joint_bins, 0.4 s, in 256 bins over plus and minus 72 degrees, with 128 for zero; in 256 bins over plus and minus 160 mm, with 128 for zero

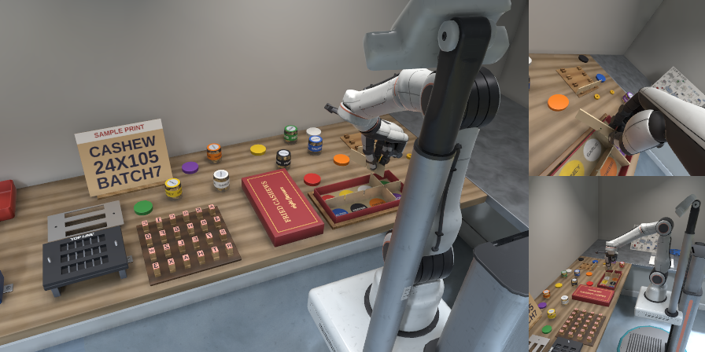R joints 7 -4 130 -67 57 83, 489 -184 109, 0 -6 -100, 30 -95 6, 0, tips 21 57 176, 33 75 178, 9 76 177, -14 60 79, -31 59 72. Torso joints 443. Camera -435 537 914, 74 -29 -61, -35 -93 1

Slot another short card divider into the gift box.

114 124 136 127 156 148 0 128 128 128 128 128 128 128 128 128 128 128 128 128 128 128 128
